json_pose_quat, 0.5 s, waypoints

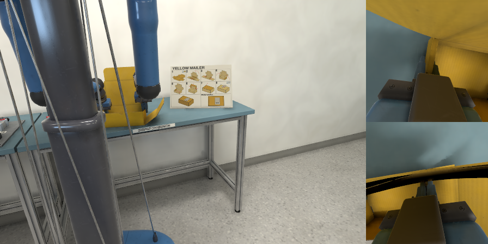R 510 -116 904, 34 2 -94, 8 -100 1, 6. L 481 114 877, 35 2 -94, 6 -100 0, 13. Base. Camera -806 -338 1302, 94 0 -34, -1 -100 -4
{"right": {"position": [0.510, -0.116, 0.904], "rotation": [0.004, -0.984, -0.039, -0.173], "gripper": 0.006}, "left": {"position": [0.481, 0.114, 0.877], "rotation": [0.006, -0.984, -0.028, -0.176], "gripper": 0.013}, "base": [0.000, 0.000, 0.000]}

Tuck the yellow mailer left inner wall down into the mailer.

{"right": {"position": [0.513, -0.120, 0.902], "rotation": [0.005, -0.985, -0.028, -0.172], "gripper": 0.000}, "left": {"position": [0.479, 0.112, 0.855], "rotation": [0.003, -0.985, -0.028, -0.173], "gripper": 0.007}}
